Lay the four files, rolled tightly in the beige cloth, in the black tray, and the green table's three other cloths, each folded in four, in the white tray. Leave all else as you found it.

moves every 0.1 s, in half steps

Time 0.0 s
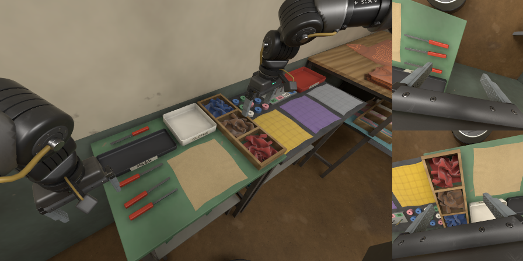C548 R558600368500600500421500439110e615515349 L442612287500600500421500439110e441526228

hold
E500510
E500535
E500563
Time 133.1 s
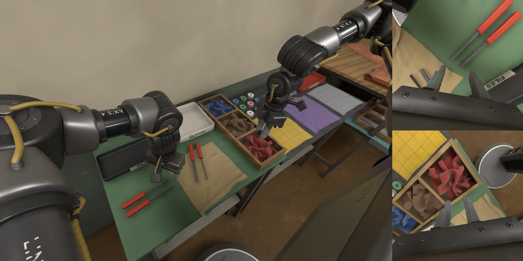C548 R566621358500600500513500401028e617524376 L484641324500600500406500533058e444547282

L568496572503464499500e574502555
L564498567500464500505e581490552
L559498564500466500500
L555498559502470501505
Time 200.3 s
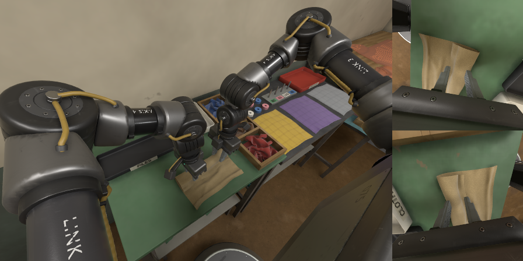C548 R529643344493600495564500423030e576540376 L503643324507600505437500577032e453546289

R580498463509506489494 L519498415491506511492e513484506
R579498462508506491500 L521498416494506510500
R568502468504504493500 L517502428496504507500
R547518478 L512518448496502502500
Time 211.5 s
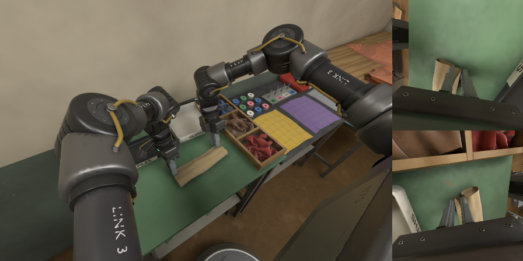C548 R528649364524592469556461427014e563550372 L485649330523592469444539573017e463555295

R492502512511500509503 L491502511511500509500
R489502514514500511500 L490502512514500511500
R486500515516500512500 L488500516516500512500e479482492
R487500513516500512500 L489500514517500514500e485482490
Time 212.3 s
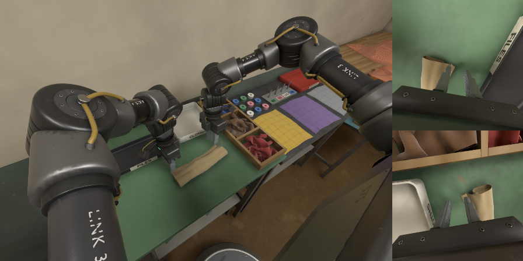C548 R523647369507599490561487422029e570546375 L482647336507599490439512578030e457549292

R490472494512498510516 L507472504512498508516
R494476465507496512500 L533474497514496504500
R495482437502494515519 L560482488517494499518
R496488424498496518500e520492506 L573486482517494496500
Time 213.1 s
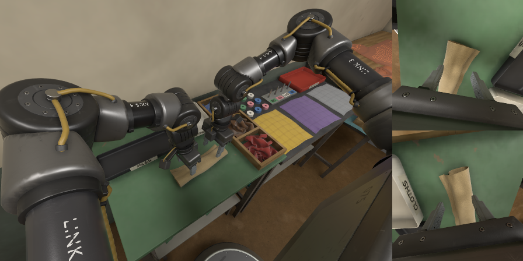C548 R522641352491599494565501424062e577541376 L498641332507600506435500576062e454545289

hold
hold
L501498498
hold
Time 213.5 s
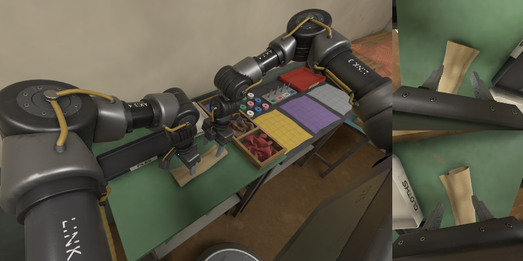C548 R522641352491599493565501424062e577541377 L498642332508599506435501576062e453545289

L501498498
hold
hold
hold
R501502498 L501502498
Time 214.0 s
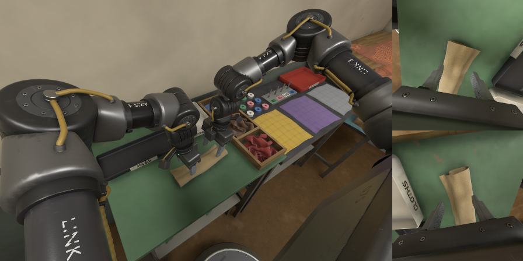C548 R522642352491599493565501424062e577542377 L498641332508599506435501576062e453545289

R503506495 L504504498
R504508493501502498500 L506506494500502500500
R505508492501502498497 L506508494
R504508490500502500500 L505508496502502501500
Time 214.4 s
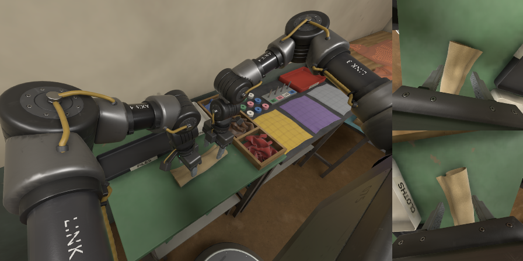C548 R523643350492599494564500423059e576542376 L499643331508599506436501577062e453546289

R503508492 L505508496502502501500
R504506493500502500500 L505508496
R504508493 L505510496500502500500
R503510495500502500500 L505510496
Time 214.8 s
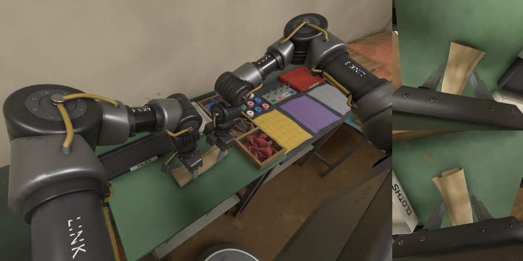C548 R523645349492599494563500423059e576544377 L500645330508599506437500578062e454548289

R502510497 L504510498
R501510498 L503510499
R501512498 L500512500
R500512500 L500512500e505502503
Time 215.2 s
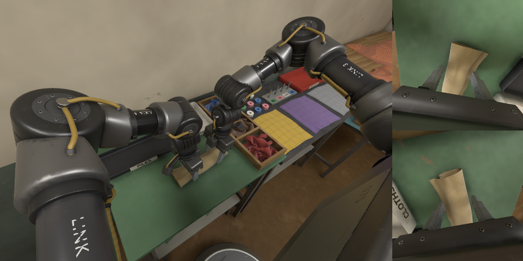C548 R524648349492599494563500422059e576546377 L500647330508599506437500578062e454549290

R500512500 L500512500
R500510500 L500510500
R501510498 L500512500
R500512500 L500510500
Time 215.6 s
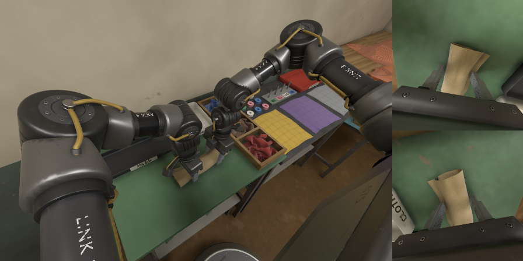C548 R524649349492599494563500422059e575548377 L500650330508599506437500578062e455550290

R500512500 L500510500
R500510500 L500510500
R500506500 L500508500
R500504500
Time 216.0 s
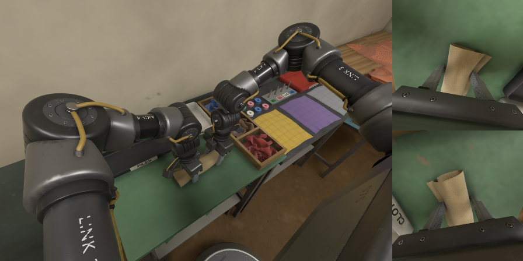C548 R523652349492599494563500422059e575549377 L500652330508599506437500578062e455552290

hold
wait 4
L500502500
hold
hold
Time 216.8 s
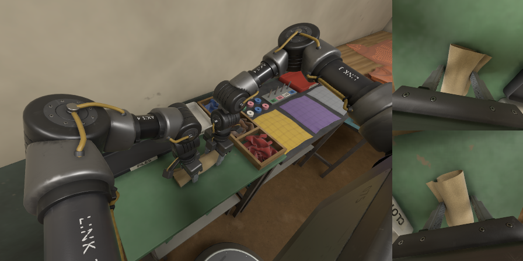C548 R523652349492599494563500422059e575550377 L500652330508599506437500578062e455552290

hold
R501500498500500500496 L500500500500500500496
hold
R500500500500500500496
R500500500500500500496
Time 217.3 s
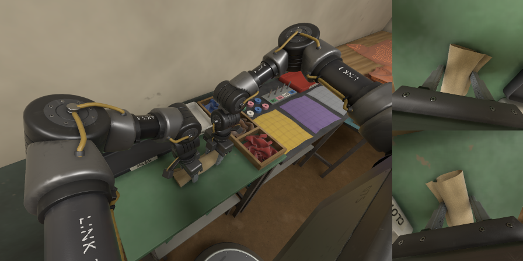C548 R524652349492599494563500422053e575550377 L500652330508599506437500578062e455552290

R498500499500500500496
R498500499500500500496
R500498500500500500496 L498498499500500500496
R500498500500500500496
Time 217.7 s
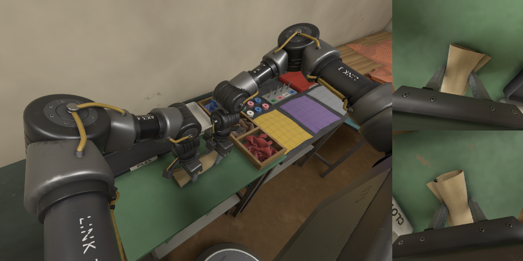C548 R523652349492599494563500422045e575550377 L500652330508599506437500578054e455552290

R500500500500500500496 L500500500500500500496
R500500500500500500496
R500500500500500500496 L500500500500500500496
R500500500500500500496
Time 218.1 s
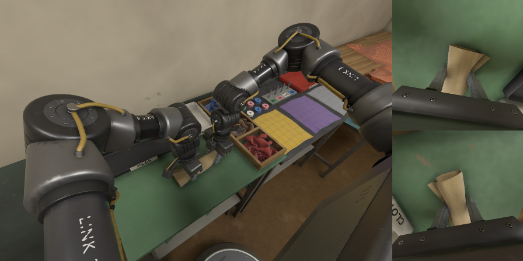C548 R523652349492599494563500422037e575550377 L500652330508599506437500578046e455552290

R501500498500500500496 L500500500500500500496
R501500498500500500496
R500500500 L501500498500500500496
R499500502500500500496
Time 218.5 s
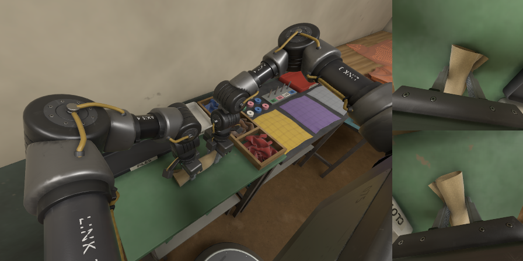C548 R523652349492599494563500422034e575550377 L500652330508599506437500578039e455552290

R500500500 L500500500500500500496
L502500497498502499496
R501500498497500498496 L502500497500500500496
hold
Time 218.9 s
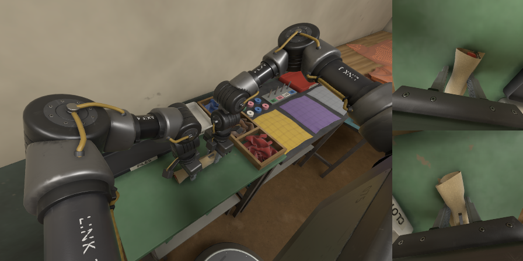C548 R523652349491599495563501422031e575550377 L500652330508599507437500578042e455552290

L500500500500500500496
L500500500500500500496
hold
L500500500500500500496
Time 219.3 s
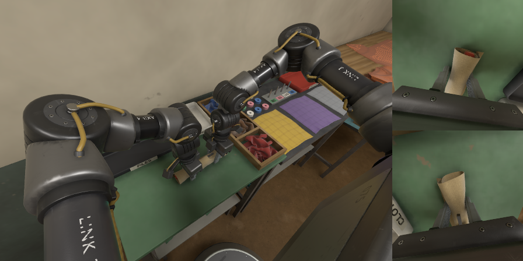C548 R523652349492599494563500422032e575550377 L500652330508599507437500578038e455552290

hold
L500500500500500500496
R500500500500500500496 L500500500500500500496
hold
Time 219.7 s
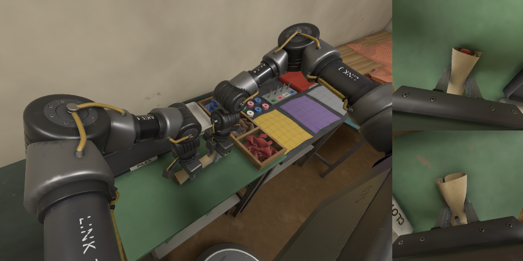C548 R523652349492599494563500422027e575550377 L500652330508599507437500578031e455552290

hold
R501500498500500500506 L501498498500500500496
R501500498500500500506 L501498498500500500496
R500500500500500500506
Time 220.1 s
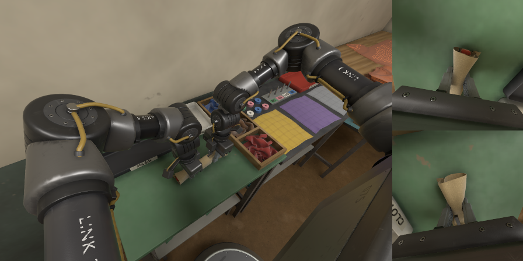C548 R524652349492599494563500422021e575550377 L500652330508599507437500578021e455552290

R500500500500500500506 L500500500500500500496
L500500500500500500496
R501500498500500500506
R502500497498498499506 L497502501500500500496
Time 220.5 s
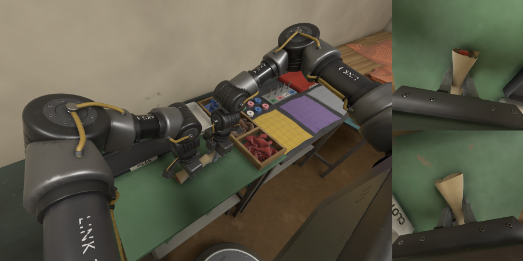C548 R523652349492599494562501422020e575550377 L500652330508599507437500578021e455552290

R501500498498498499506
R500500500
L500502500500500500506
hold
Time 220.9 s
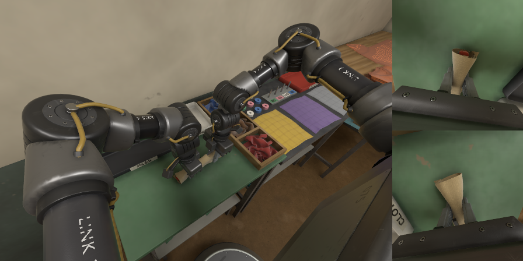C548 R523652349492599494562500422021e575550377 L500652330508599506437500578020e455552290

hold
hold
R501500498500498500510
R501500498500498500507
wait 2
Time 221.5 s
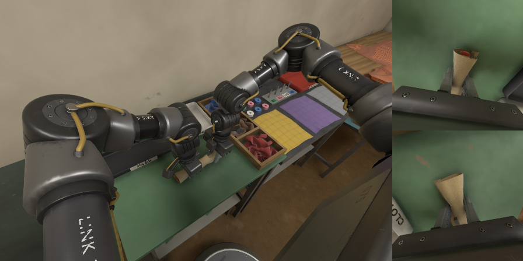C548 R524652348492599494563500422028e575550377 L500652330508599507437500578020e455552290

R499500502500500500507
hold
hold
hold
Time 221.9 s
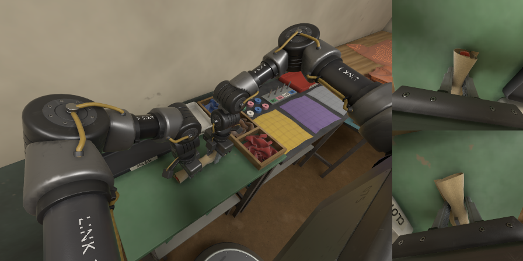C548 R523652349492599494563500422035e575550377 L500652330508599507437500578020e455552290

R500498500500500500507
hold
R500500500500500500507
hold
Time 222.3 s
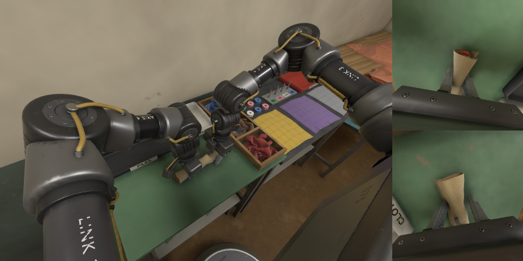C548 R523652349492599494563500422049e575550377 L500652330508599507437500578020e455552290

R500500500500498500507
hold
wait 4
L501500498500500500510
L501500498500500500507
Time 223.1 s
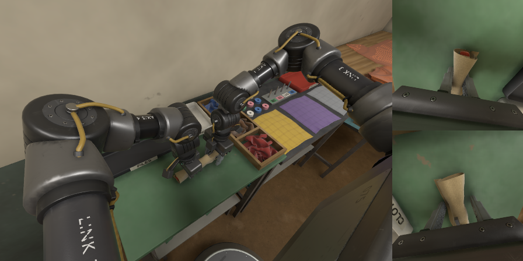C548 R523652349492599494563500423056e575550377 L500652330508599507437500578020e455552290

hold
hold
hold
hold
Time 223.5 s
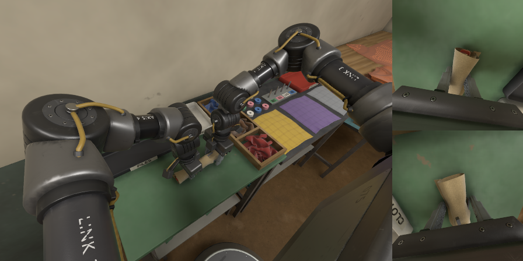C548 R523652349492599494563500423056e575550377 L500652330508599507437500578027e455552290

hold
hold
hold
hold
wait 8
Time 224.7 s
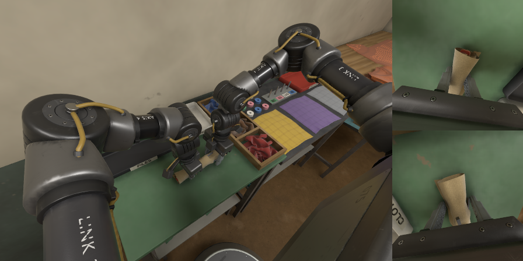C548 R523652349492599494563500423056e575550377 L500652330508599507437500578027e455552290

hold
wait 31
L500502500500500500506
hold
L500500500498500499513
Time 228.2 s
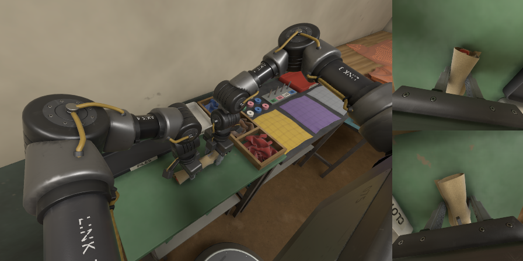C548 R523652349492599494563500423056e575550377 L500652330508599507437500578033e455552290

R502500501500502500500
L500500500500500500506
R501498498
L501500498500500500507
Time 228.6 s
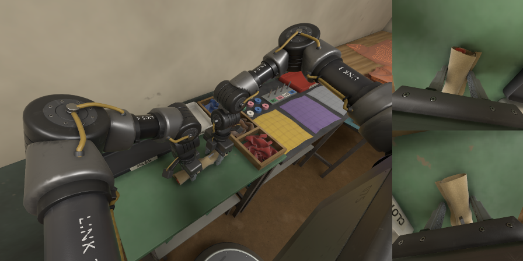C548 R524652349492599494563500422056e575550377 L500652330508599506437500578046e455552290

hold
R500500500 L500498500500500500503
R500498500
R502494501 L500494500
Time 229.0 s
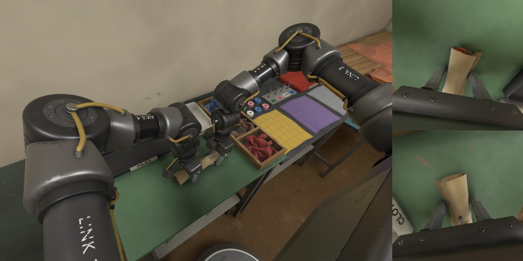C548 R524652349492599494563500422056e575550377 L500652330508599506437500578056e455552290

R502484501 L498484499501500498500
R503474502497500501500e509476501 L497474498
R503468502 L494468494501500498500
R503464502499500502500 L494464494502502497500
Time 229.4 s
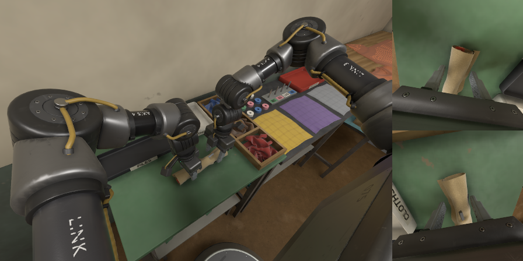C548 R524647349491599493563500422056e577545377 L499647330509599507437500578056e453549289

R503466502499500502500 L494466494
R503468502498500503500 L496468495501500498500
R503476502 L497476498
R502482501 L498482499501500498500
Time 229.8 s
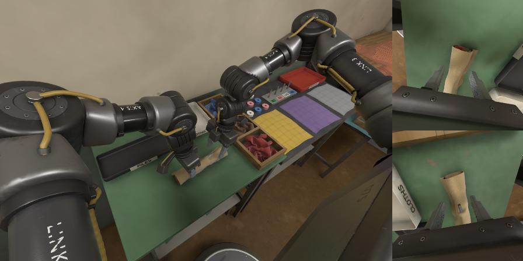C548 R525640350489599492563500422056e581541378 L498640329511599508437500578056e450544287

hold
hold
R500500500
L500500500
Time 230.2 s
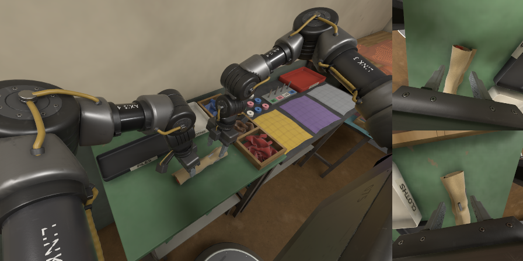C548 R525639350490599492563500422056e581541378 L498639329511599508438501578056e449544286

hold
hold
R500500500500500500490 L495500497499500502495
R502500501500500500479 L491500492498500503490
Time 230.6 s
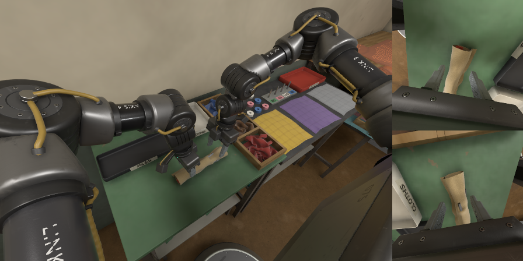C548 R525639350489599492563500422056e581541378 L498639329511599508438501578055e449544286

R503500502 L487500487497500505500
R508500503501500498478 L482498484496500507495
R508500503 L476498478495500508500
R507500504501500498490 L473500476493498507495e499484494
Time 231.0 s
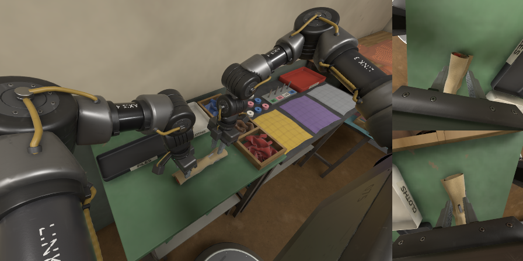C548 R526639350490599492563500422024e582541378 L494639325506600505438500578041e449542285

R507500504501500498500 L473500476493498507500
R507498504501500498493 L473500476495500508495
R505498503501500498500 L475498479496500507500
R504502500501500498495 L479500482497500505500
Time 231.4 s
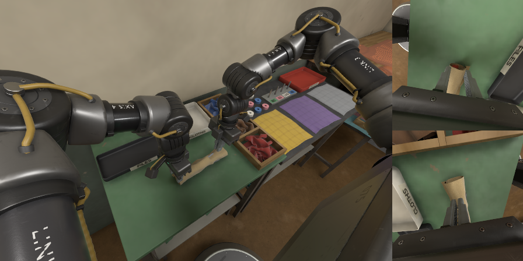C548 R528639351491599493563500422004e582540378 L489639321501600501437500578031e448540284

R501506498 L482500484
R498512499 L486500489
R498516499 L488500492
R497520498 L492500495
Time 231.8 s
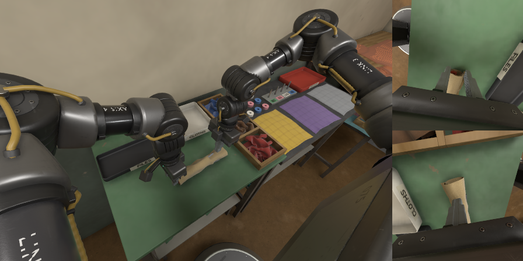C548 R527641351492599493563500422000e582542378 L486639318500600501437499578031e446540282

R496514495
R494506494e489496495
R493502493e489492495
R491500492e488502497
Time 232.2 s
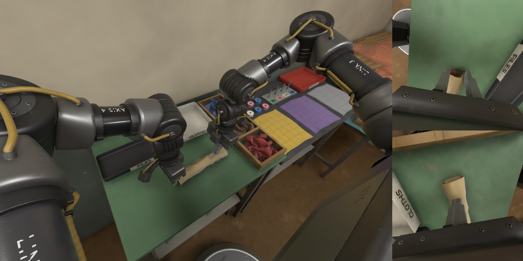C548 R526644350492599493563500422000e579542377 L485639318500600500437500578031e445540282

R491500492e488504497
R489502491
R488502490
R488500490
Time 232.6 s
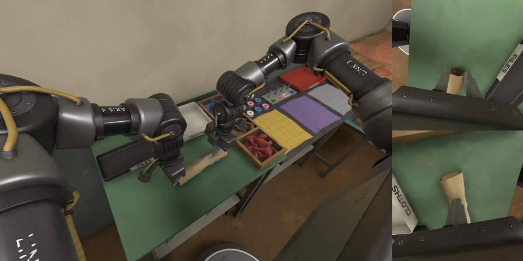C548 R524644348492599493563500422000e577543377 L485639318500600500437500578031e445540282

R488500490
R490500489
R492500490
R493500493
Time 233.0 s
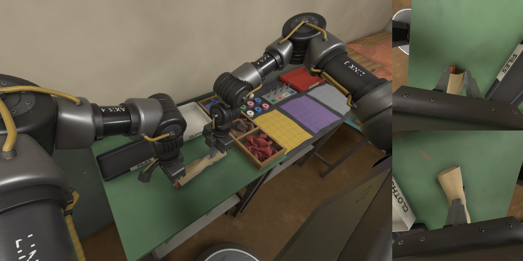C548 R522644346492599493563500422000e574544376 L485639318500600500437500578031e445539282

R493500496
R496500495
hold
hold
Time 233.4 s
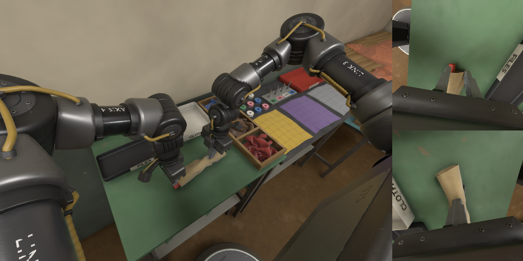C548 R521644345492599493563500422000e573544376 L485639318500600500437500578031e445539282

hold
hold
L502504497501498498500
L503508495503498495500
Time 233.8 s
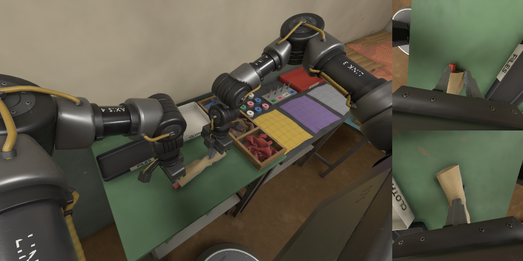C548 R521644345492599493563500422000e573544376 L485640318500600501437500577031e445540282

L503510495504498493500
L503510495505498492500
L502508497504496493500
L505510496504496493500
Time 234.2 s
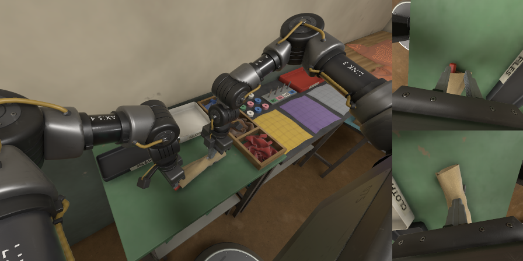C548 R521644345492599493563500422000e573544376 L486642317505600504435500576031e441543279

L505510496504498493500
L505510496504498493500
L504510498504498493500
L502510497503498495500
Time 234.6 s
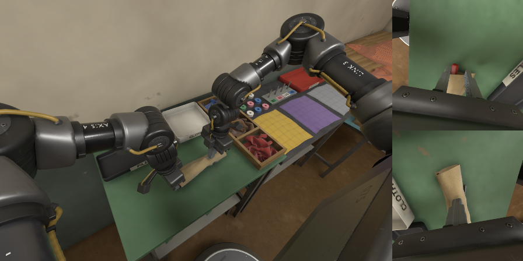C548 R521644345492599493563500422000e573544376 L487644316510599507434501575031e438546277

L502510497503498495500
L504510498
L504510498502498497500
L503512499504498498500
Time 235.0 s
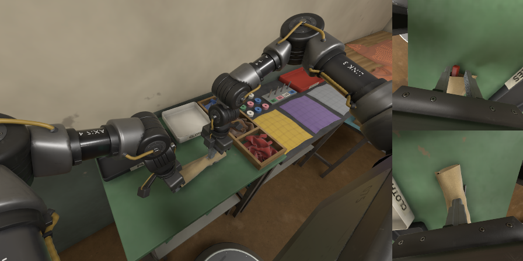C548 R521644345492599493563500422000e573544376 L487646315513599509433502574031e436548275

L501512498
L503512499501500498500
L502510501
L502512501
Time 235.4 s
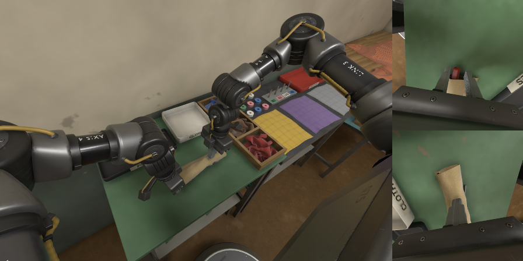C548 R521644345492599493563500422000e573544376 L488649315514598510433502574031e435551275

L502512501
L502512501
L502510501
L502510501
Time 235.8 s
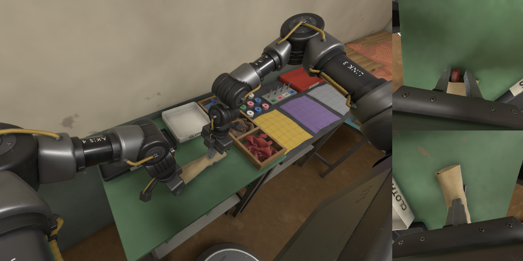C548 R521644345492599493563500422000e573544376 L488651316514598510433502574031e436553276

L502508501
hold
hold
hold
L500498500500500500476
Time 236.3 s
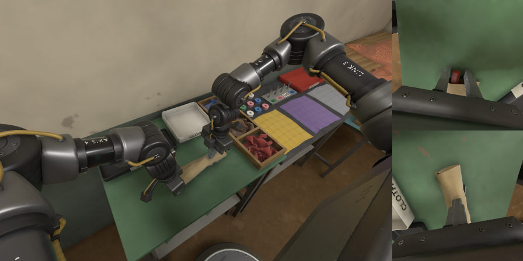C548 R521644345492599493563500422000e573544376 L488652316514598510433502574031e436554276

hold
L500500500
hold
hold
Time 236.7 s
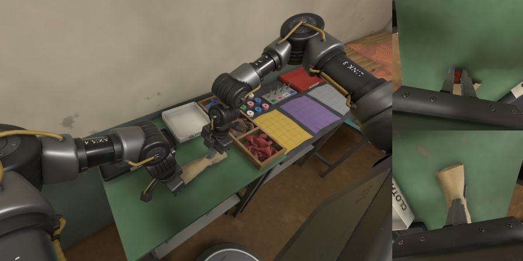C548 R521644345492599493563500422000e573544376 L488652316514598510433502574015e436554276

hold
hold
hold
L498498496
L494498494
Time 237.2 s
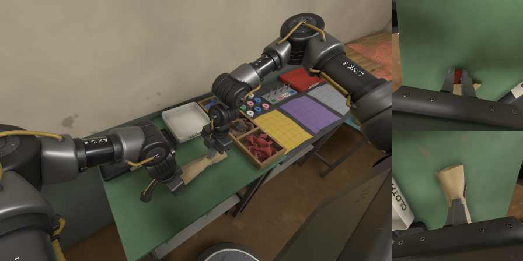C548 R521644345492599493563500422000e573544376 L488652315514598510433502574015e436554276

L491500492499500502500
L488500490e496490495
L485498486499500502500
L484498485
